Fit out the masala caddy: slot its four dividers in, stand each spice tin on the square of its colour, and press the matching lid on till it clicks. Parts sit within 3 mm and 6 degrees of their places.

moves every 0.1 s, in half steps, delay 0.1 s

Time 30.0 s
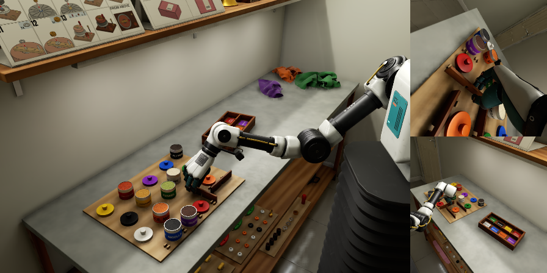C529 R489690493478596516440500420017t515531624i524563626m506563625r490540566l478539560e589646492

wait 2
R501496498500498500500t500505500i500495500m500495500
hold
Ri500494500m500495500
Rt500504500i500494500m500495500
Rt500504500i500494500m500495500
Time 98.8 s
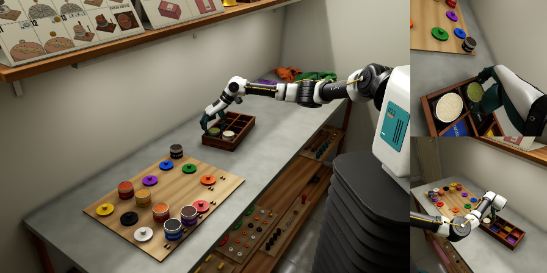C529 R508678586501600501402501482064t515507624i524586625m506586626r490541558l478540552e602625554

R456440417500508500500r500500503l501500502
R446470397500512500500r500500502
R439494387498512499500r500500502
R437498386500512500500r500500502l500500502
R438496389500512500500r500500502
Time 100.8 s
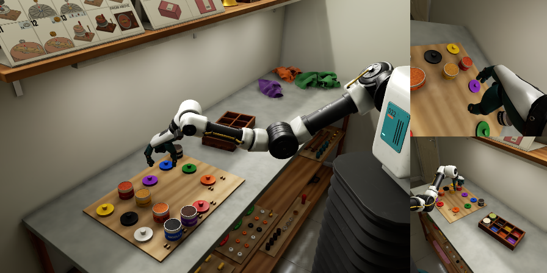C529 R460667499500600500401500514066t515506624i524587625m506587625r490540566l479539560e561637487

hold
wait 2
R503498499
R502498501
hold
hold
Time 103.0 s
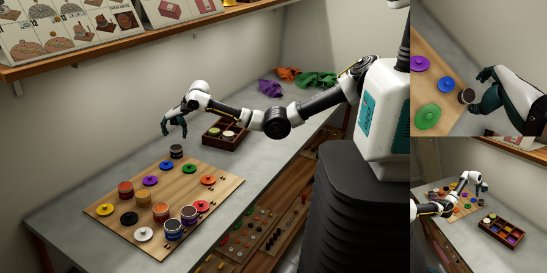C529 R467666551500600500406500535066t515506624i524587625m506587625r490540566l479539560e563637518

hold
hold
hold
hold
hold
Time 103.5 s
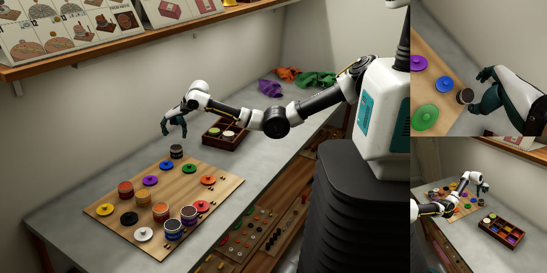C529 R466667552500600500406500535066t515506624i524587625m506587625r490540566l479539560e563637519

hold
hold
hold
hold
R503524503
R502552510
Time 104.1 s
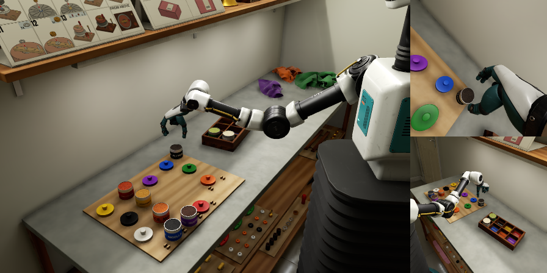C529 R466667553500600500406500535066t515506624i524587625m506587625r490540566l479539560e563637519

R504580511
R502578505
R503564499
R502538496
hold
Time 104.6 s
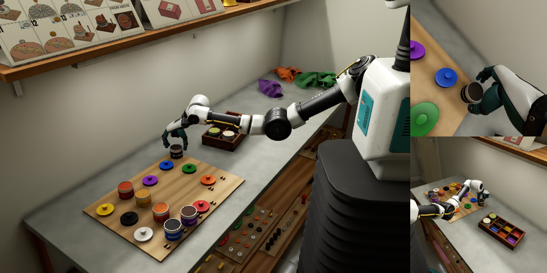C529 R466684554500600500406500535066t515506624i524587625m506587625r490540566l479539560e564639519

hold
R503496499
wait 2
Rt500505500i500495500m500495500
hold
Rt500505500i500495500m500495500
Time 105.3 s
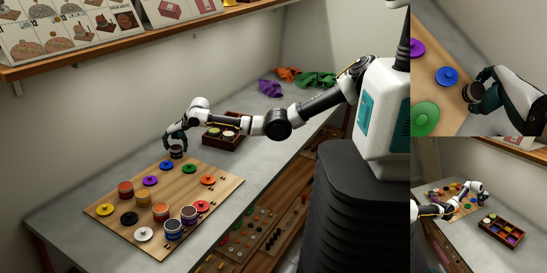C529 R467685554500600500406500535061t515508624i524584625m506585626r490540566l479539560e565640519

Rt500504500i500495500m500495500
Rt500504500i500495500m500495500
Rt500504500i500495500m500495500
Rt500504500i500495500m500495500
Rt500502500i499499500m500499500
Rt501508500i499497500m500497499r500500499l500500499
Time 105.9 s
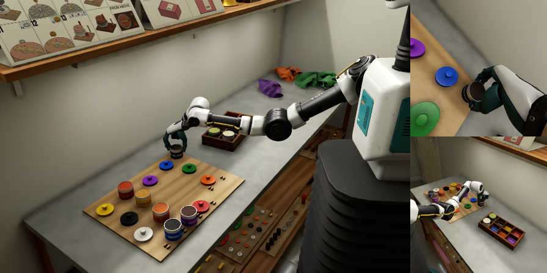C529 R466685555500600500406500535050t515513625i524578626m506578626r490540566l479539560e565640519

Rt501514498i499495499m500495498r500500497l500500497
R501482498t501515498i500493499m500494498
R501456498t501516498i499492499m500492498r500500497
R507424503i499491499r500500497l501501498
R518402513l501501498
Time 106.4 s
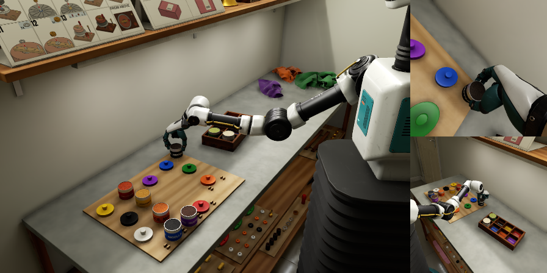C529 R466683555500600500406500535048t515515624i524577625m506577625r490540563l479539557e564639519

R540412533500494500500r500500497l501501498
R564440557500490500500r500500497l500500498
R582472576501486498500
R589488584501486498500i499492499r500501497l500500498
R587494583500486500500
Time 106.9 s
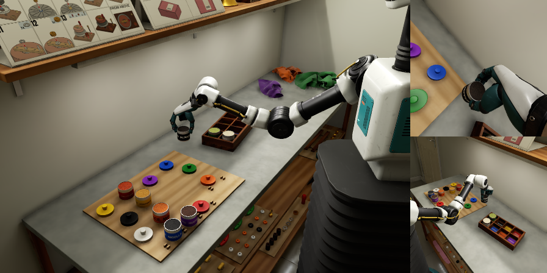C529 R477667564500600500405500530048t515514625i524577625m506577625r490540559l479540553e571642529

R588496582500486500500
R591496581500484500500t500515498r500501499l500501499
R590494582500484500500
R590494582498486499500
R589494584500486500500r499502499l500501499
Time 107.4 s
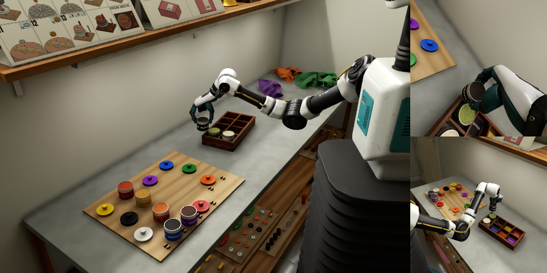C529 R497667585500600501402500518048t515514625i524577625m506577625r490541557l478541552e591644551

R583496575500486500500
R569496562500488500500
R545494540
R524494520
hold
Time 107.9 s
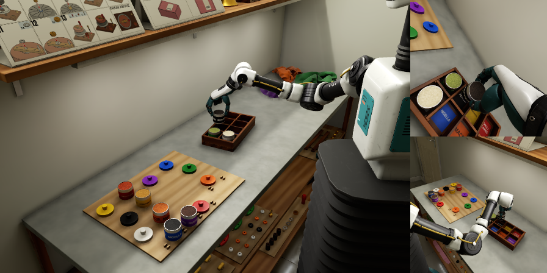C529 R514667602500600500400500509047t514515624i524577625m506577625r490543556l478542551e611634569

hold
hold
hold
R501498498500498500500
hold
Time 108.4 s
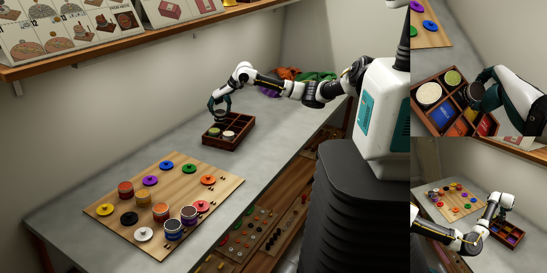C529 R515667602500600500400500509047t514515624i524577625m506577625r490543556l478542551e612633570

hold
hold
R504514495t502515498
R505534494498498499500
R505560494
R502570496
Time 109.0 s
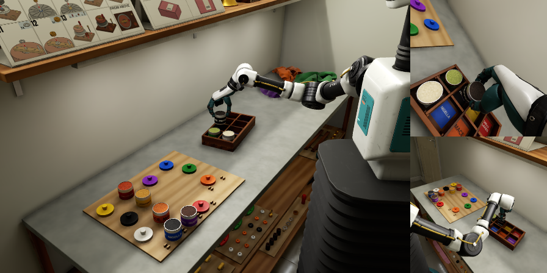C529 R515670602500600500400500508048t515514625i524577625m506577625r490543556l478542551e612634570

R502560496
R501536498
R503512499
R503502497
hold
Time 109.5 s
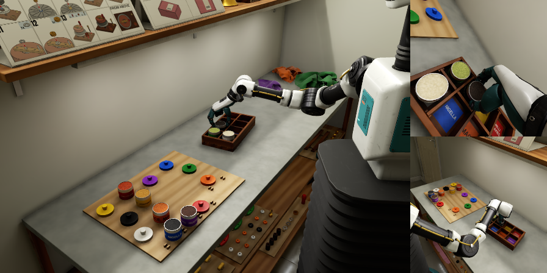C529 R515682602500600499400500507048t515514625i524577625m506577625r490543556l478542551e611639566

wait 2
Rt500508499i500496499m500496499
R501496498t500499500i500499500m500499500
Rt500498500i500502500m500502500
Rt500496500i500505500m500505500
Rt500493500i500510500m500511500r500499502l500499501
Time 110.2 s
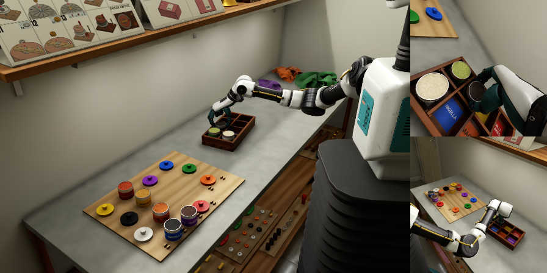C529 R516682602500600499400500507051t515512625i524578625m506578625r490543556l478542551e611639566

Rm500512500r501496504l501497503
Rt500497500i500505500m500510500r500499505l501498506
Rr500499503l501499504
Rr500501505l500500502
R501494498m500501500l500500502
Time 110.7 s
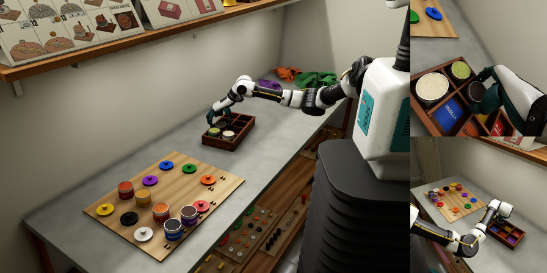C529 R516682602500600499400500507068t515506625i524587625m506591625r490541561l478540556e611639566

R501480498m500499500
R502454496m500497500r500500502
R494428484500498500500m500496500l500500502
R481416460
R465426432500496500500r500499501
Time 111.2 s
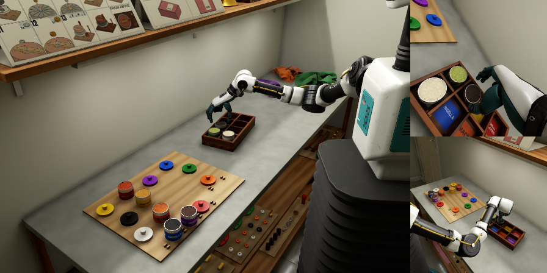C529 R515674600500600499400500506066t515506625i524587625m506588625r490541565l478540558e612637568

R452456406500494500500l501500501
R445484394502492501500
R441496388502492501500
R446498397502494501500
R455496414500494500500
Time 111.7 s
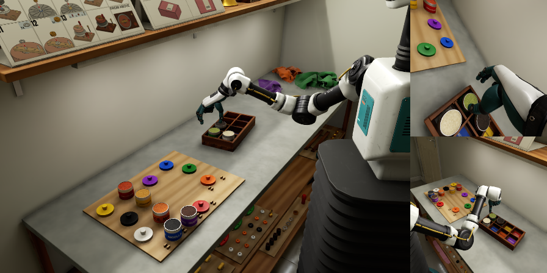C529 R503667578500600500400500501066t515506625i524587625m506587625r490540566l479540560e600644557

R470496440
R487496470
R498498490
hold
hold
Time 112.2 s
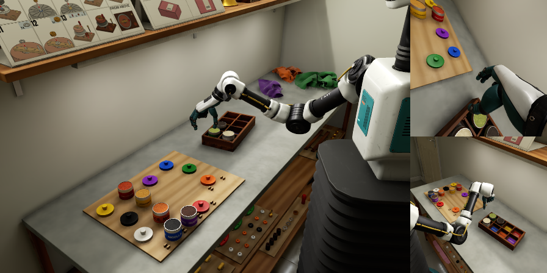C529 R498667568500600500400500499066t515506625i524587625m506587625r490540566l479540560e592648547

B500500501
B503504509
B508510523
B514517540
B519524554
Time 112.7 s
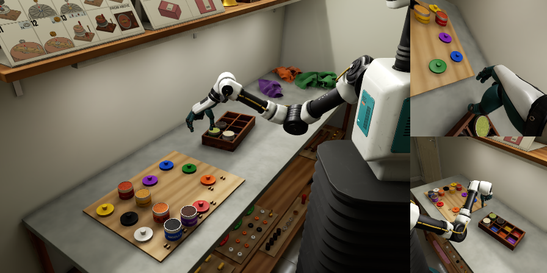C529 R492667561500600500400500495066t515506625i524587625m506587625r490540566l479540560e588648544

B523529565
B524532570
B525533573
B523530568
B520527561
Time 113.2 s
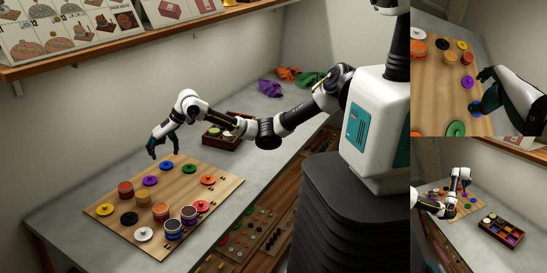C529 R457667509500600500404500471066t515506625i524587625m506587625r490540566l479540560e557649518

B516522551
B512515536
B506507518
hold
hold
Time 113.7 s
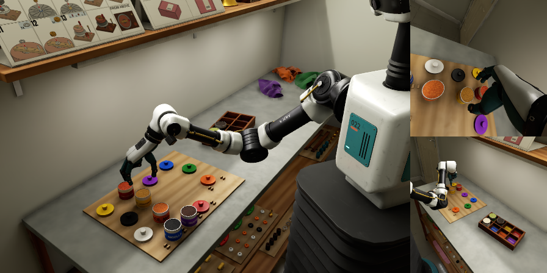C529 R444667478500600500409500459066t515506625i524587625m506587625r490540566l479540560e540648498

hold
hold
hold
hold
hold
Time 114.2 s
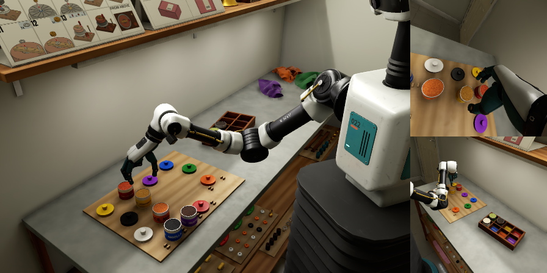C529 R445667479500600500409500459066t515506625i524587625m506587625r490540566l479540560e540648497

hold
hold
hold
hold
R497524497
R492554499
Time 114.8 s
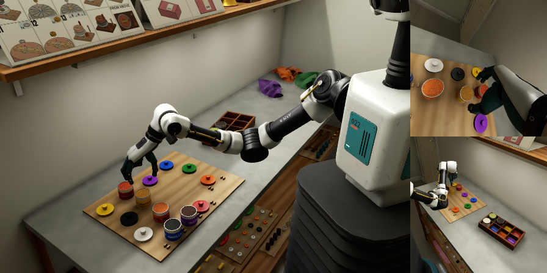C529 R445667479500600500409500459066t515506625i524587625m506587625r490540566l479540560e540648497

R494580499
R496580498
R503564499
R503538499
R503514499
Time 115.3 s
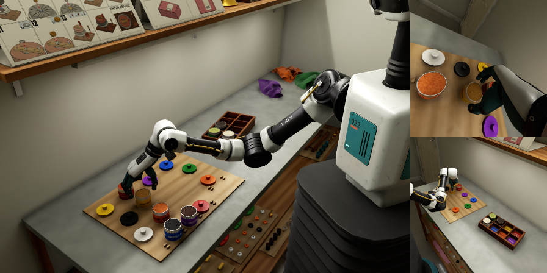C529 R443683479501600500409500459066t515506625i524587625m506587625r490540566l479540560e542652494

hold
hold
hold
Rt500504500i500495500m500495500
R501496498
Rt500504500i500495500m500495500
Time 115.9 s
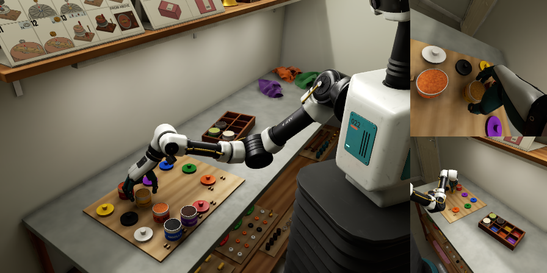C529 R443685479500600500409500459062t515508625i524585625m506585625r490540566l479540560e543652494

Rt500504500i500495500m500495500
Rt500504500i500495500m500495500
Rt500504500i500495500m500495500
Rt500504500i500495500m500495500
Rt500500499i500499500m501500500
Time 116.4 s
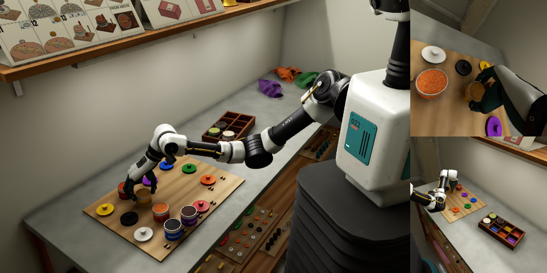C529 R443685479500600500409500459050t515513625i524578626m506578625r490540566l479540560e543652494

Rt501506499i499498499m500498499r500500499l500500499
Rt501512499i499496499m500496499r500500497l500500497
Rt501515498i499493499m499494498
Rt501514499m500494499r500500497
R503480497t501515498i499491499m500492498r500500497l501501498
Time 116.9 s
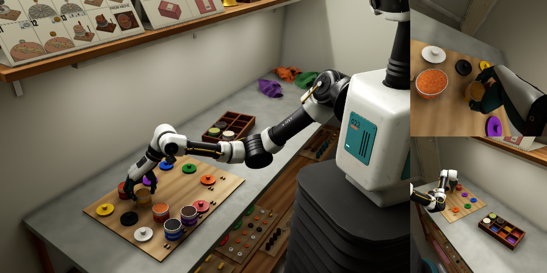C529 R443685479500600500409500459048t515515624i524577625m506577625r490540563l479540557e543652494

R503454497m500492499l501501498
R499422502r500500497l501501498
R497398512500502500500t500515498r500500497l500500498
R488406536500506500500
R474440572500512500500r500501497l500500498
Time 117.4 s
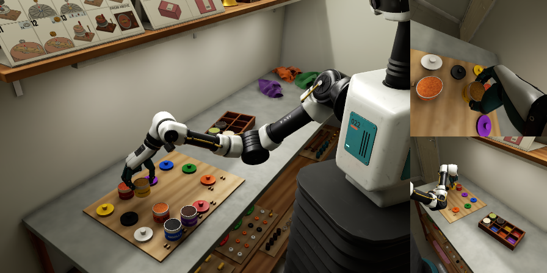C529 R443671480500600500408500460047t515515624i524577625m506577625r490540559l479541554e540649496

R465478592500516500500
R466494590500516500500
R476494562r499501499l500501499
R491494529
R500494504502502501500
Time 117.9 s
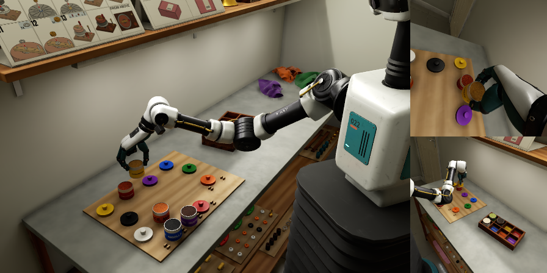C529 R435667498500600499405500469047t515515624i524577625m506577625r490541557l479541552e535641503

Rr500502499l500500499
hold
hold
B498497495
B494492485
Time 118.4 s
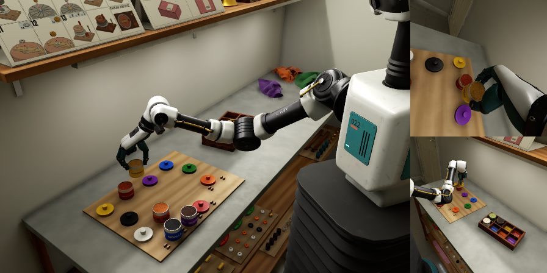C529 R435667498500600500405500470047t515515624i524577625m506577625r490543556l478542551e534640503

B488486474
B483480464
B480476456
B476472448
B473469442
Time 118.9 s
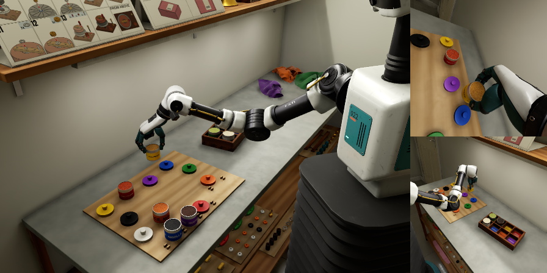C529 R449667530500600500402500481047t515515624i524577625m506577625r490543556l478542551e546640520

B471467438
R503494497 B471466435
B471466436
B471467438
B473469442
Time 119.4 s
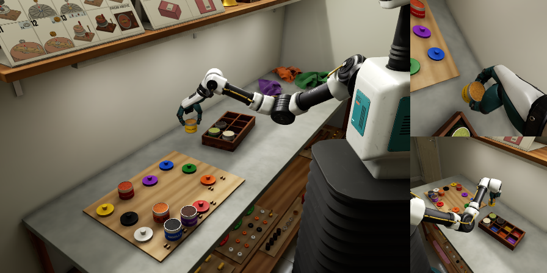C529 R486667584500600500400500504047t515515624i524577625m506577625r490543556l478542551e577640552

B476472447
B479476455
B483480463
B488485473
B493491483
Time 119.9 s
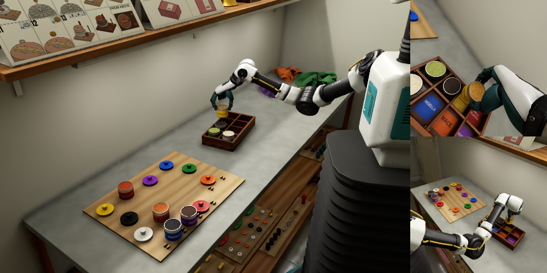C529 R521667617500600500402500520047t515515624i524577625m506577625r490543556l478542551e607641572

hold
hold
hold
hold
hold
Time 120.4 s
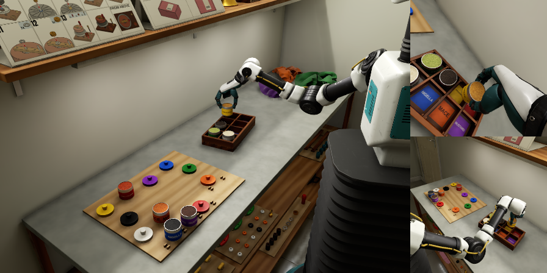C529 R524667620500600500402500522047t515515624i524577625m506577625r490543556l478542551e612641574

hold
hold
hold
hold
hold
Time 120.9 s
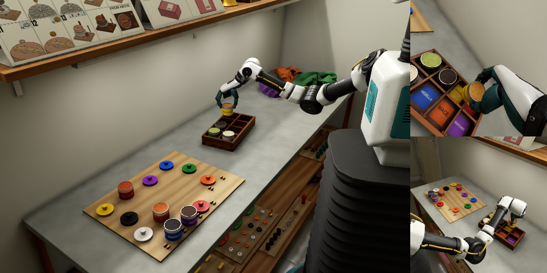C529 R525667621500600500402500522047t515515624i524577625m506577625r490543556l478542551e613640574

R503496499
hold
hold
hold
R497510483503498499500
R491526472
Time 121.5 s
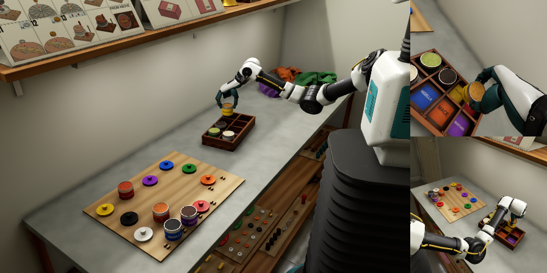C529 R525667621500600500402500522047t515515624i524577625m506577625r490543556l478542551e613640575

R491556472503498499500
R494572484501498498500
R501568494
R501542498
R503516499
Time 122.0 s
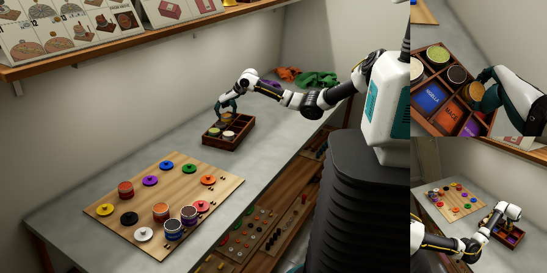C529 R523680617502600501402502520047t515515624i524577625m506577625r490543556l478542551e612645569

hold
hold
Rt501507500i500496500m500496499
R502496496t500499500i500499500m500499500
Rt500498500i500502500m500502500
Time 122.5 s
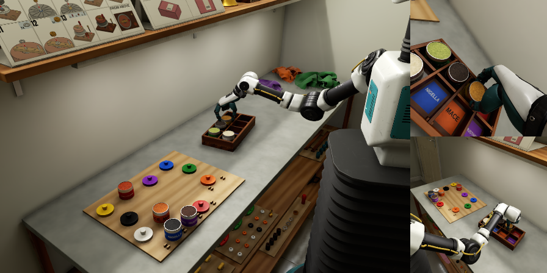C529 R523682617501600501402501521048t515514624i524577625m506577625r490543556l478542551e612645569

R502490496t500497500i500505500m500505500
R501468498t500493500i500510500m500511500r500499502l500499501
R498442495m500510500r500496504l501497503
R480420482500502500500t500496500m500506500r500499505l501498505
R457416463499504502500m500501500r500499503
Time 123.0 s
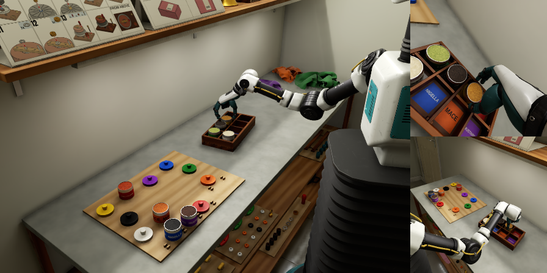C529 R523678617502600501402501520064t514507624i524586625m506586625r490542558l478540552e612645570

R430438442499504502500t501501500r500501505
R416472429499506502500l500501503
R406492420
R407496423499506502500r500500502l500500502
R419496433l500500501
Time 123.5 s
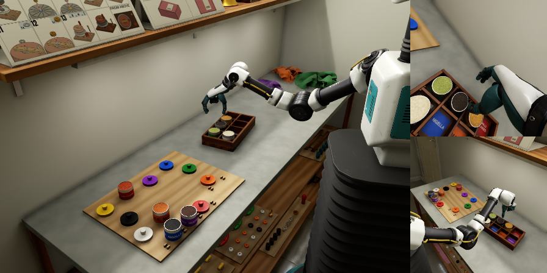C529 R507667604501600500403501524066t515506624i524587625m506587625r490541564l478540558e596641560

R439496446500504500500r500499501l500500501
R466496469r500499501l501500501
R487496485502502501500
hold
hold
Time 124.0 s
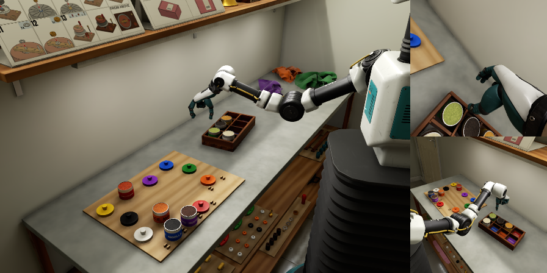C529 R494667594501600500404501527066t515507624i524587625m506587625r490540566l479540559e585636550

hold
B502502504
B507508515
R500496496 B515517531
R495496491500500500500 B522527546
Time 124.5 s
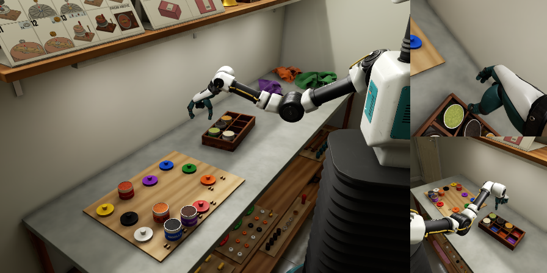C529 R492667591500600500403500525066t515507624i524587625m506587625r490540566l479540559e583637548

B528534559
B531539567
B534542573
B533542572
B531540569
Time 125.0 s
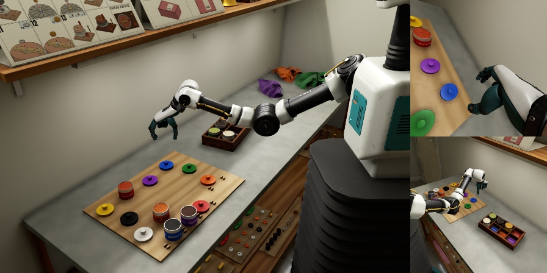C529 R452667541500600500400500504066t515507624i524587625m506587625r490540566l479540559e551637519

B527534560
B522527548
B515518532
B507509516
hold
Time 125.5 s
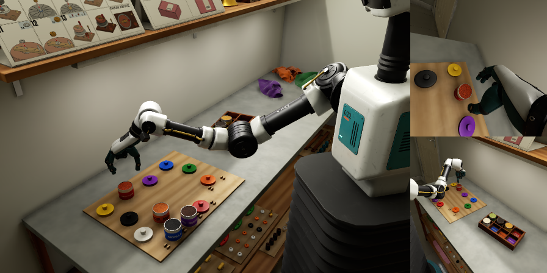C529 R427667489500600501401500485066t515507624i524587625m506587625r490540566l479540559e529637488

hold
hold
R498498495
hold
hold
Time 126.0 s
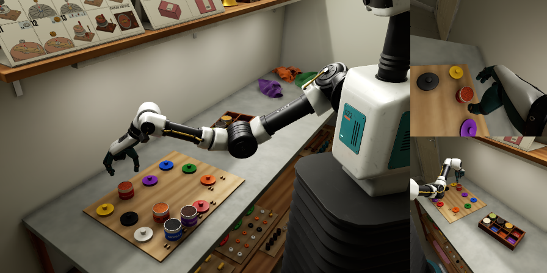C529 R427667489500600500401500484066t515507624i524587625m506587625r490540566l479540559e528637487

hold
hold
R503496499
hold
R502496496
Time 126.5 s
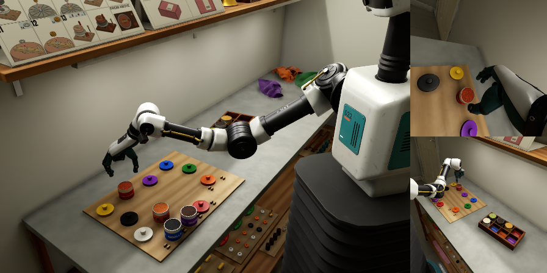C529 R427667488500600500401500484066t515507624i524587625m506587625r490540566l479540559e528637487

hold
hold
R500524504
R498552510
R498580510
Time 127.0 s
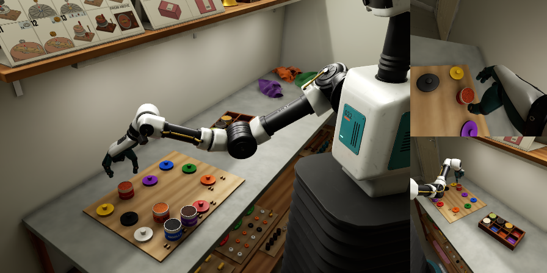C529 R426669488500600500401500484066t515507624i524587625m506587625r490540566l479540559e528637487

R498580504
R502562501
R503536499
R503514499
hold
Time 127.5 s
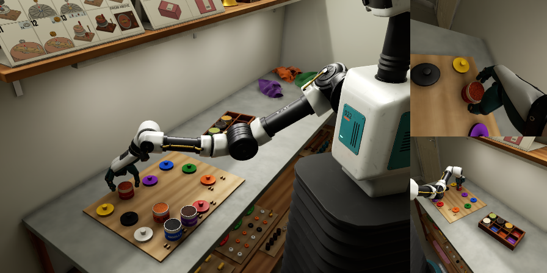C529 R426685490500600500401500484066t515507624i524587625m506587625r490540566l479540559e529638487

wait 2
Rt500505500i500495500m500495500
R503496497
Ri500495500m500495500
Rt500504500i500495500m500495500
Rt500504500i500495500m500495500
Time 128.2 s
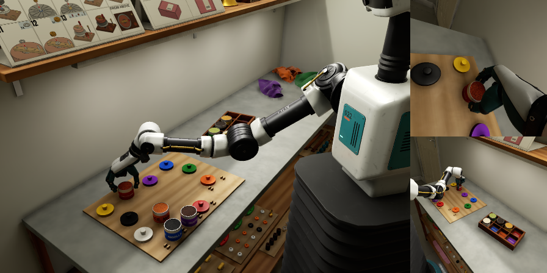C529 R426685489500600500401500484057t515511624i524582625m506582625r490540566l479540559e529638486

Rt500504500i500495500m500495500
Rt500504500i500495500m500495500
Rt500502500i500499500m500499500
Rt500508499i499498500m500497499r500500499l500500499
Rt500514498i499495499m500495498r500500497l500500497
R503482499t501515498i499494499m500494498
R503460499t501515498i499491499m500492498r500500497
